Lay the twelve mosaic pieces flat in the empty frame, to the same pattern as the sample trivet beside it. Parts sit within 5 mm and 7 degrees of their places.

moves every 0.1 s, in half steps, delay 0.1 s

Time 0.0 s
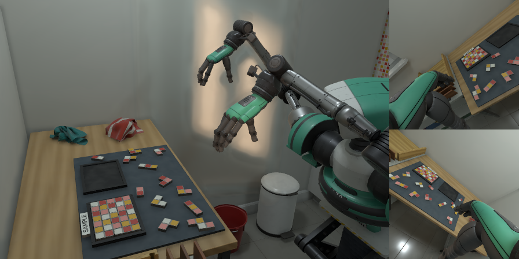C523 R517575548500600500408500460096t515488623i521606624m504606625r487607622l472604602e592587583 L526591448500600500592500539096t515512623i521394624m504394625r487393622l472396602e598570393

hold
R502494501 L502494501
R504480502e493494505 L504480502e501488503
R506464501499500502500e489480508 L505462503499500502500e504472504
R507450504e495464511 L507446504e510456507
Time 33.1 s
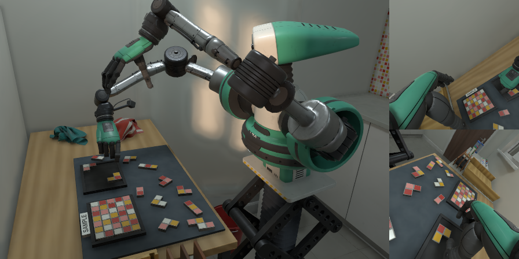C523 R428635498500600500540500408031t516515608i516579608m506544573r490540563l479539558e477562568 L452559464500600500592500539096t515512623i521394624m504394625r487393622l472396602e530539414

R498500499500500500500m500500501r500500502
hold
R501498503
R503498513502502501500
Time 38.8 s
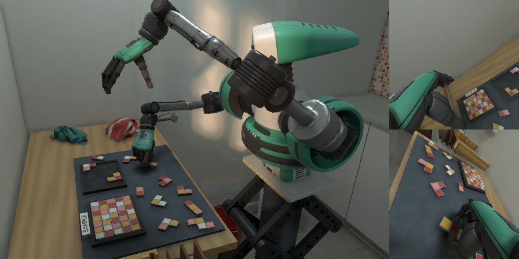C523 R452652522500600500487500401009t518528607i518562609m506544568r491540560l479539555e516614599 L452559464500600500592500539096t515512623i521394624m504394625r487393622l472396602e530539414

R463476453498478499500t499507495i502490494m500500497r500501497l500501498e430502461
R454482439501474498500e422526432
R446486424499468497500m500500497r499501498
R440488414500464500500
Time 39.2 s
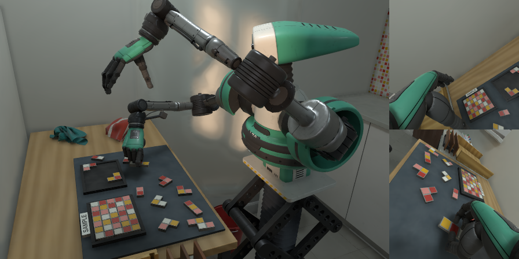C523 R445648512502600500502500400009t518529607i518563609m506544565r491541557l479540552e503615592 L452559464500600500592500539096t515512623i521394624m504394625r487393622l472396602e530539414

R437496411499460502500m500501498r499501499l500501499
R440500414499462502500
R449504428499468502500
R460506445499476502500r500502499l500501499
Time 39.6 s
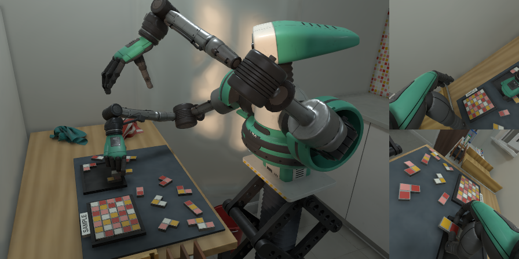C523 R432648495502600500528500404010t518529607i519563609m506545563r490542556l478541551e486620569 L452559464500600500592500539096t515512623i521394624m504394625r487393622l472396602e530539414

R472510462499484502500
R483510476499490502500
hold
hold
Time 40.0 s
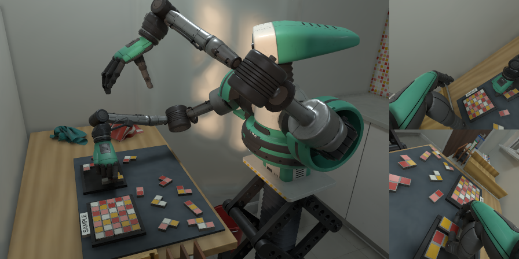C523 R427650488502600500538500408010t518529607i519563609m506545563r490543556l478542551e480618555 L452559464500600500592500539096t515512623i521394624m504394625r487393622l472396602e530539414

hold
hold
hold
R497500501
R496500503500498500500
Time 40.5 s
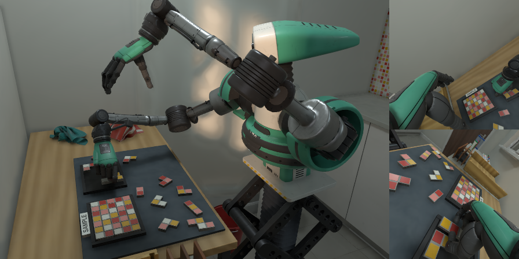C523 R427650488501600500538500408010t518529607i519563609m506545563r490543556l478542551e480618555 L452559464500600500592500539096t515512623i521394624m504394625r487393622l472396602e530539414

R496502503
R499506502
R500508500
R500510500
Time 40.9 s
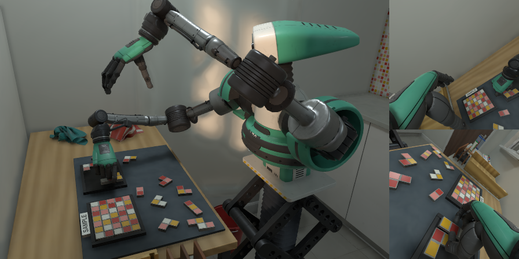C523 R426651489501600500539500408010t518529607i519563609m506545563r490543556l478542551e480618555 L452559464500600500592500539096t515512623i521394624m504394625r487393622l472396602e530539414

R500508500
R502510501
hold
hold
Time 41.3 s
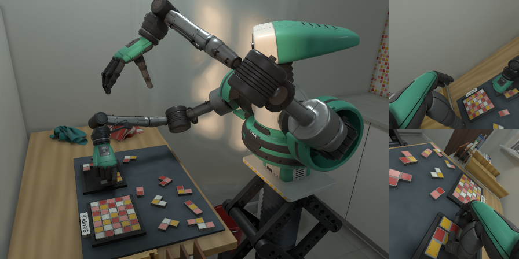C523 R426653489501600500539499408010t518529607i519563609m506545563r490543556l478542551e480618555 L452559464500600500592500539096t515512623i521394624m504394625r487393622l472396602e530539414

hold
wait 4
R502496501t500504498i501494497
R502496501501500503500t500501500i500499500
R502494501t500499500i500501500
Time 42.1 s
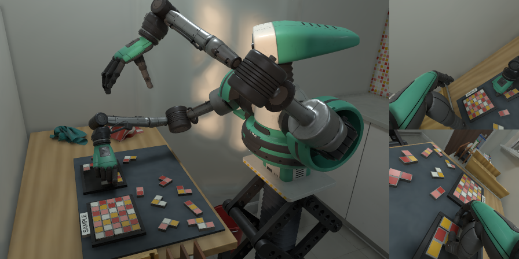C523 R426653489501600500539500408010t518529607i519563609m506545563r490543556l478542551e480619555 L452559464500600500592500539096t515512623i521394624m504394625r487393622l472396602e530539414

R500492500t500498500i500502500
R500486500t500497500i500503500
R502480496t499493501i499508500m500499505r500499502l500499501
R511480483500504500500t499496499i498506499m500498507r500498506l501498505
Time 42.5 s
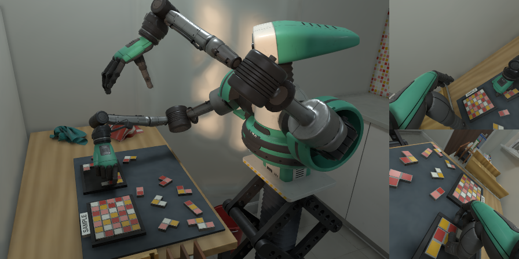C523 R426652489500600500539500408013t518527607i519564609m506545563r490543556l478542551e480618555 L452559464500600500592500539096t515512623i521394624m504394625r487393622l472396602e530539414

R521482466500508500500m500498508r500498504l500498504
R536488444500514500500m500500506r500499507l501498506
R549490428500520500500m500501504r500499505
R563492417499528502500m500501503r500499505l501500504
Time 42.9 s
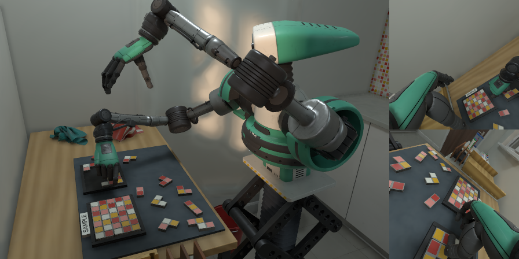C523 R430648483500600501534500406019t517523607i517570608m506543571r490541561l478540555e480619554 L452559464500600500592500539096t515512623i521394624m504394625r487393622l472396602e530539414

R573494416499532502500r500500502l500500502
R581496422497536501500r500500501
R582498433498538499500
R586500444498542499500
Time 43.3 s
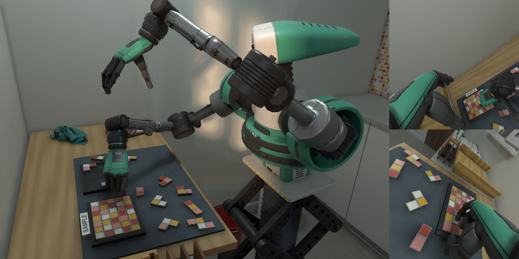C523 R443647466500600500514501401019t517523606i517570608m506544574r490540566l478539559e484625553 L452559464500600500592500539096t515512623i521394624m504394625r487393622l472396602e530539414

R587500454500544500500
R591498465500548500500
R593498475500552500500
R597500485500554500500
